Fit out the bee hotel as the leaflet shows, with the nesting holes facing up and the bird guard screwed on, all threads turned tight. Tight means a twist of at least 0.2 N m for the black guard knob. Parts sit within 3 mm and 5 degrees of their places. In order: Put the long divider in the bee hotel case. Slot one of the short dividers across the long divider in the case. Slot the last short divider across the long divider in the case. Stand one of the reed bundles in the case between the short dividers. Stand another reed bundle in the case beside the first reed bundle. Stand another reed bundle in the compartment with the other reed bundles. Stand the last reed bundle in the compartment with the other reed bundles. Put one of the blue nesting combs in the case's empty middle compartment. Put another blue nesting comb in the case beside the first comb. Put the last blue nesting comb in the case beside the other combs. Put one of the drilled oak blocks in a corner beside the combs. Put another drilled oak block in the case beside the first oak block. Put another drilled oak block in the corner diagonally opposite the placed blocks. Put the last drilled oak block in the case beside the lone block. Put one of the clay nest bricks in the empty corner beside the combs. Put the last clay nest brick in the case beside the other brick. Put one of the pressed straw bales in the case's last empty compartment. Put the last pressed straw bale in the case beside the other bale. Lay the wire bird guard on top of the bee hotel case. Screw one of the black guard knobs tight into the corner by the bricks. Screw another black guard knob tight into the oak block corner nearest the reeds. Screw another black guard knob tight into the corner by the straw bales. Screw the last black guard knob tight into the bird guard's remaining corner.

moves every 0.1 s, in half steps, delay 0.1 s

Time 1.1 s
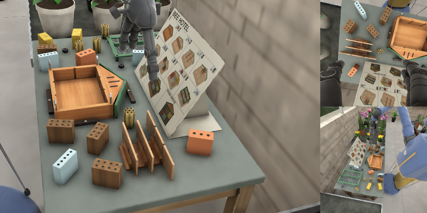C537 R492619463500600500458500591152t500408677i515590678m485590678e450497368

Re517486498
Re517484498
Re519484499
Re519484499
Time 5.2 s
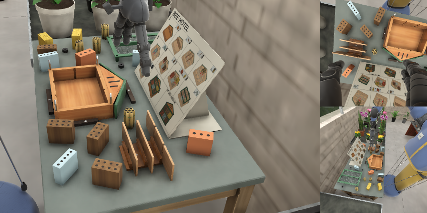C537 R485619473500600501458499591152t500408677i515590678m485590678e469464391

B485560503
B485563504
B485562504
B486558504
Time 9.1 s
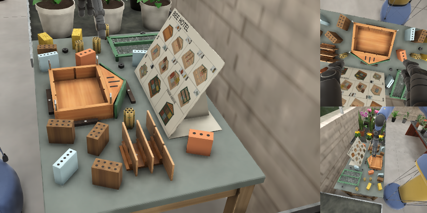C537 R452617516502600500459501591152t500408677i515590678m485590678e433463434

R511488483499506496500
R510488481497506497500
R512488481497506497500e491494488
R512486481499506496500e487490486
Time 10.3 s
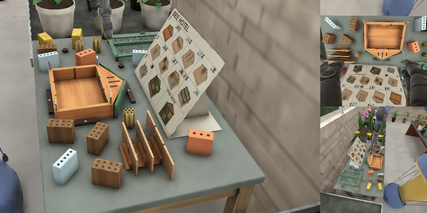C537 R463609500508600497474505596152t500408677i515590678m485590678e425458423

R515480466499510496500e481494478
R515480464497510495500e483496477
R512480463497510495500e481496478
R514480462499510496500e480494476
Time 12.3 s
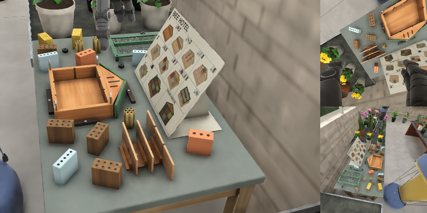C537 R477593454517598492521504598152t500408677i515590678m485590678e396454394

R496492454502516498500
R495494456502514498500
R495494456502514498500
R495494456502516498500
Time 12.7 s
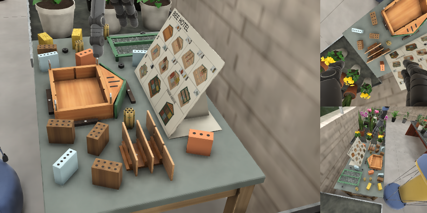C537 R477592444517598493532501595152t500408677i515590678m485590678e390456387

R493496459502516500500
R492500461504514499500e477526470
R492502461504514499500e477532468
R490504461504514499500e479532470
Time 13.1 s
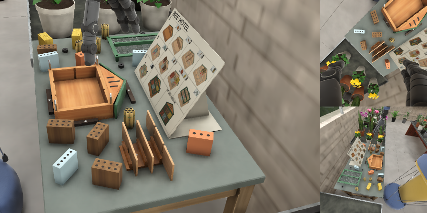C537 R476593435517598494542498591152t500408677i515590678m485590678e383460381

R488504466504514499500e482530475
R489506468504514501500e482532473
R489508468504514501500e482534475
R489510470504514501500e482534475
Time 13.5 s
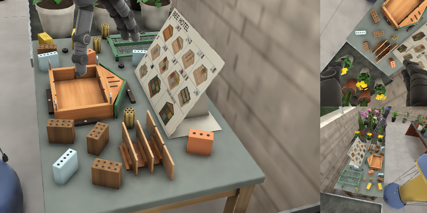C537 R475595427516599495552495585152t500408677i515590678m485590678e378465375

R488512472504514501500e484536475
R488514474504514501500e487538476
R489514476504514501500e487538478
R488516480504512501500e487540478
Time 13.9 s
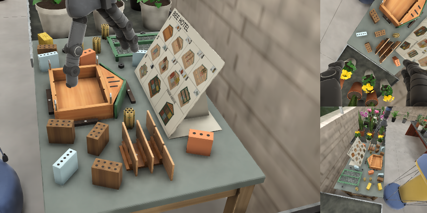C537 R473598421515599498560493579152t500408677i515590678m485590678e373471369

R488516482504512501500e489540480
R488518484507512503500e492540481
R489520488507512503500e492542481
R492520490505510503500e494540483
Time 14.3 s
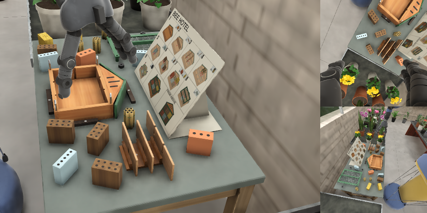C537 R471602417513599501567490573152t500408677i515590678m485590678e370479365

R492522491505510503500e495540485
R490522494507510503500e495542487
R491522496507510503500e495542487
R491522498505510503500e499542488
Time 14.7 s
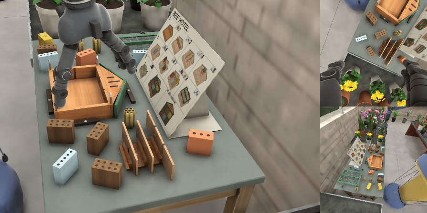C537 R470608415512599505573488567152t500408677i515590678m485590678e368487362

R492522502505510503500e504542491
R495522503505508503500e505538493
R495522505505508503500e505540493
R495522507505508503500e507542494
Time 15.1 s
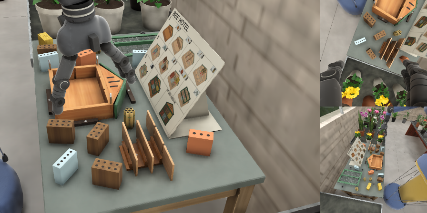C537 R469613415509599508578488562152t500408677i515590678m485590678e368495360

R496522509505508503500e507538496
R496522511505506503500e510538498
R497520513505506505500e512534499
R499518515505506505500e512532499
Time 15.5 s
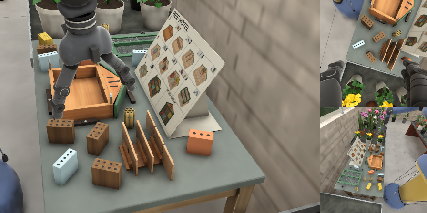C537 R469619417507599511581488557152t500408677i515590678m485590678e368503358

R499520516505506503500e513534501
R502518518505506503500e513532501
R500518518503506503500e515534501
R502516520503506503500e517534502
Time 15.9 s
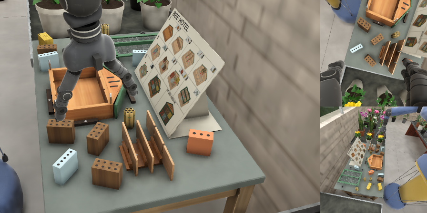C537 R469624420505599515584488553152t500408677i515590678m485590678e371509358

R505514522505504503500e517528504
R502516520503504503500e520524508
R505512522503504503500e520522506
R505510522503504503500e523524509
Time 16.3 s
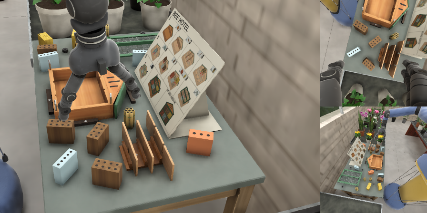C537 R471627425503599517586489550152t500408677i515590678m485590678e374515359

R507508521503504503500e522522508
R507508521e523522509
R507506523500502502500e523516511
R507506523501502504500e527514511
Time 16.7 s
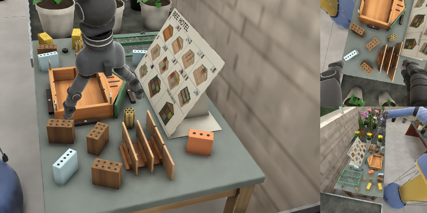C537 R473630429501598518588490547152t500408677i515590678m485590678e378520361

R507504523501502504500e527514511
R509502521500502502500e523514511
R509500521500502502500e523512511
R509500521500502502500e525510513
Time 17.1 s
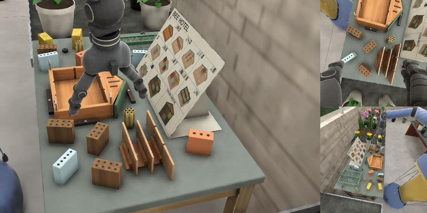C537 R475631434499598519589492546152t500408677i515590678m485590678e383522363

R509498521500502502500e524508515
R510496518500502502500
R510496518498502502500
R510494518
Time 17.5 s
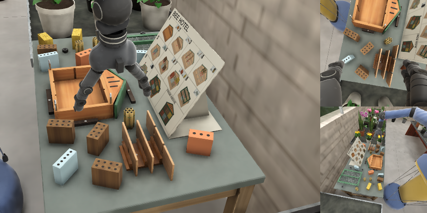C537 R478631438497598519589494544152t500408677i515590678m485590678e387524366

R510492516498502500500
R512492516e521502512
R512492516498502502500e523500513
R511490514498502502500
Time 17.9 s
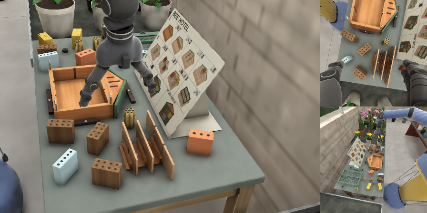C537 R481631441496598518590495543152t500408677i515590678m485590678e392525368

R511490512498502500500
R511488512498502500500
R510486510496502501500
R510486510496502501500
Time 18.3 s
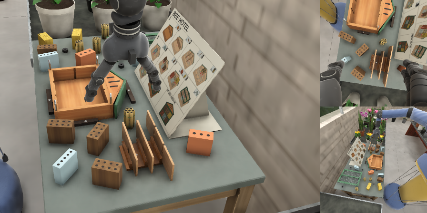C537 R484629443496598517591497542152t500408677i515590678m485590678e396525371

R510486510
R510484508498502500500
R510484506496502499500
R510484506496502499500
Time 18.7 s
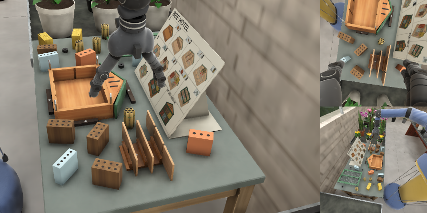C537 R487627445495599515591498541152t500408677i515590678m485590678e399526373

R510482506496502499500
R511482506496502501500
R511482504496502501500
R509482502
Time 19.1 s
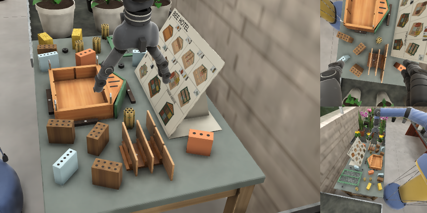C537 R490624446496599512592499539152t500408677i515590678m485590678e402526375

R507482503498502498500
R509482502496502499500
R508480500496502499500
R510478500496502499500
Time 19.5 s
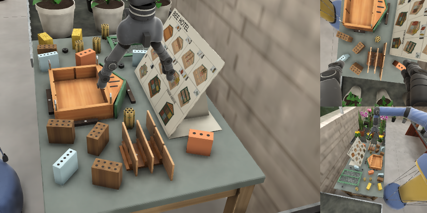C537 R492621445496599510592500538152t500408677i515590678m485590678e404525377

R508480500496502499500
R506482501496502499500
R506482499
R505482497498504498500
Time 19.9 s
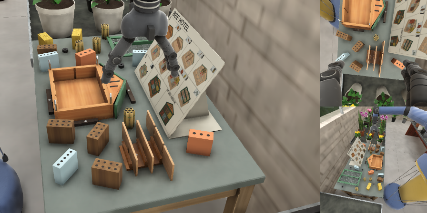C537 R495617445497600507593500537152t500408677i515590678m485590678e406521379

R505482497
R505482497496502499500
R506482499e511458514
R504482499496502499500e512436516
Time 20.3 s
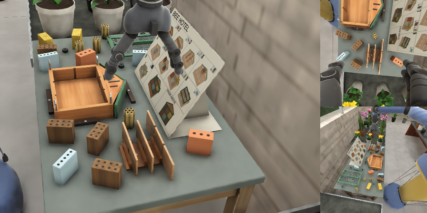C537 R497614444498600505594500535152t500408677i515590678m485590678e407518379

R505478497e509438514
R505472493498504498500
R504474491496504499500
R505478493
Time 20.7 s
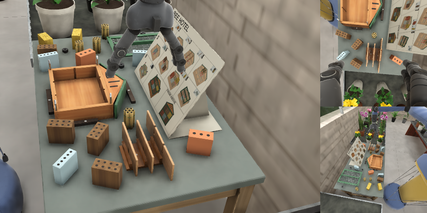C537 R498611443499600504594500533152t500408677i515590678m485590678e408510381

R503486497498502498500e508486509
R502488498e506486507
R502486498498502498500
R500486498
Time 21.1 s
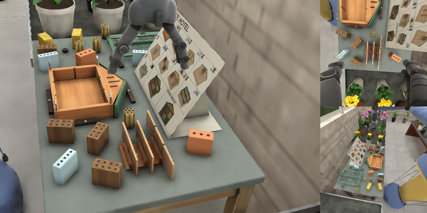C537 R500608442499600502595500532152t500408677i515590678m485590678e409506382

R500488500
R500490500498500500500
R500490498
R500490498498502498500
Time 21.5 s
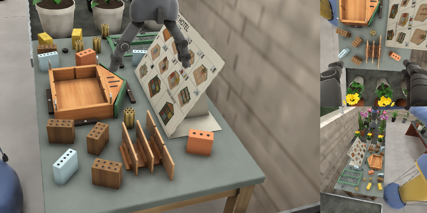C537 R500606441499600501595500532152t500408677i515590678m485590678e409505382

hold
R498492500e503492503
Re506488507
hold
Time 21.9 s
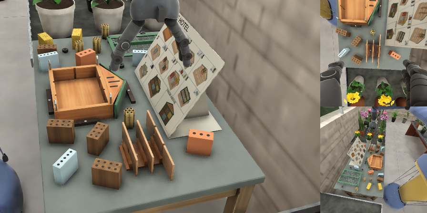C537 R501605441500600500595500531152t500408677i515590678m485590678e409504383

R496496501
hold
hold
hold
hold
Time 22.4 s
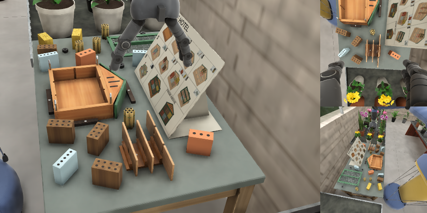C537 R501605441500600500595500531152t500408677i515590678m485590678e409503383

hold
R495494503
R493492504
hold
R495496503
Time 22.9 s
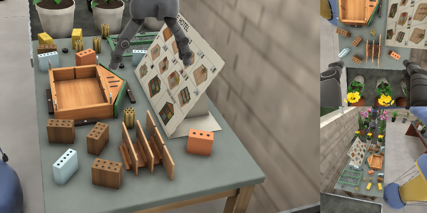C537 R500605441500600500595500531152t500408677i515590678m485590678e409503383

hold
hold
R500510502500492500500t500506500i500494500m500494500
R502522502500482500500t500512500i500488500m500488500
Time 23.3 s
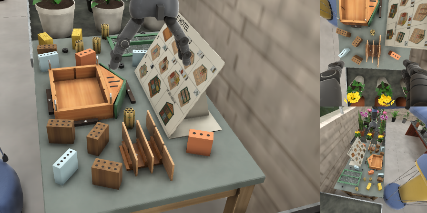C537 R500605441500600500595500531152t500408677i515590678m485590678e409503383

R502528502500468498500t500511500i500489500m500489500
R502530502502454498500t500510499i500490499m500490499
R502530502502444498500t500507499i500489499m500489499
R502530502502440498500t500506500i500489500m500489500e510514506
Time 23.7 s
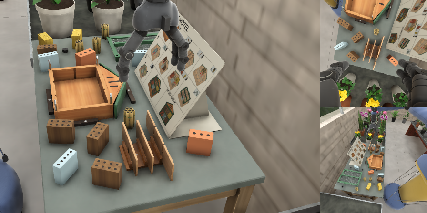C537 R502612441500600500583500556131t500422677i515575678m485575678e411504384

R505528503502440498500t500506500i500488500m500488500e510514506
R502530502502440498500t500507500i500487500m500487500e510514506
R503528503502440498500t500508500i500488500m500488500e507520503
R503528503502438498500t500508500i500488500m500488500
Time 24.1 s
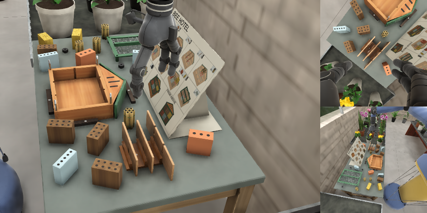C537 R503619442500600501549499587107t500431677i515560678m485560678e412507385

R502530502502438498500t500508500i500488500m500488500
R504528501502440498500t500509500i500488500m500488500
R504528501502440498500t500509500i500488500m500488500e512516510
R503528503502440498500t500510500i500488500m500488500
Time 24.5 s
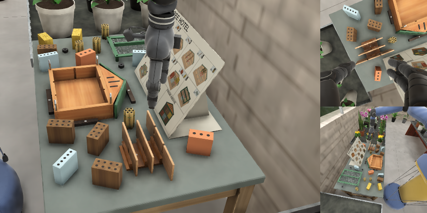C537 R505627442499600502505498600083t500441677i515546678m485546678e414509386

R503530503502440498500t500510500i500488500m500488500
R505528503502440498500t500511500i500488500m500488500
R504528501502440498500t500512500i500488500m500488500e515518513
R502528502502440498500t500512500i500488500m500488500
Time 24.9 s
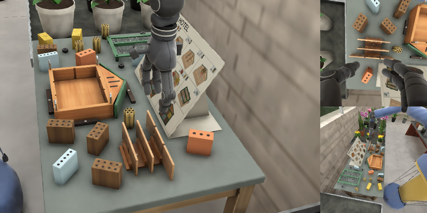C537 R506634443498600503460497592057t500453677i515532678m485532678e417511388

R502530502500440500500t500512500i500494500m500494500
R504528501500440500500t500512500i500495500m500495500e520518518
R505528503502438500500t500512500i500496500m500496500
R502530502502440500500t500512500
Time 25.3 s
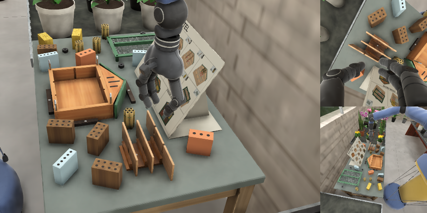C537 R508641443496600502424496565033t500468677i515523678m485523678e420515391

R503530503500440498500t500506498i500494498m500494498
R503528503500440498500t500503500i500499500m500499500e518518519
R503528503502438500500t500504499i500497499m500497499
R502530502500440500500t500510497i500494498m500494498
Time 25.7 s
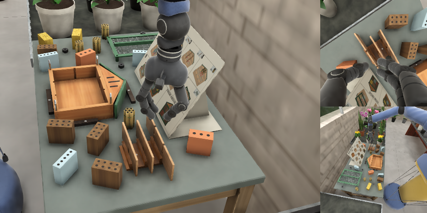C537 R509649444495600501403495524021t500476676i515519677m485519677e423517395

R502528502500442498500t500501500i500500501m500500501e520516524
R501528504500444500500t500498501i500503501m500503501e518524519
R500528502500452500500
R502528502500464498500
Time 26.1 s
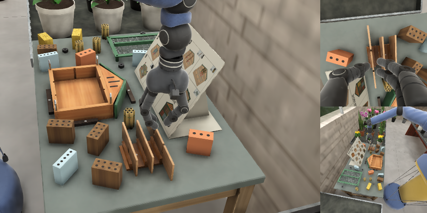C537 R510656444494600499402494481017t500479676i515519678m485519678e426520398

R500528500500482498500
R498524502500494500500
R497512503
hold
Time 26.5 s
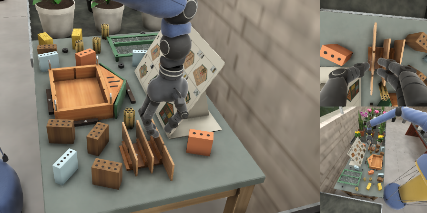C537 R511662444494600498405494469020t500478676i515520678m485520678e429523401

hold
hold
R495504503498500498500t500504500i500495500m500495500
R495516507
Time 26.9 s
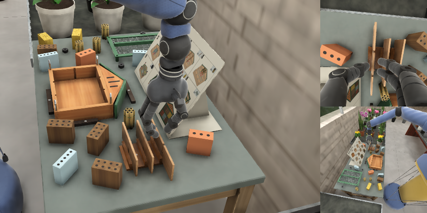C537 R510663444494600498405494469020t500478676i515520678m485520678e429523401

R495524505498500498500t500504500
R497526503t500504500i500495500m500495500
R496522499t500504500i500495500m500495500
R498514498t500504500i500495500m500495500
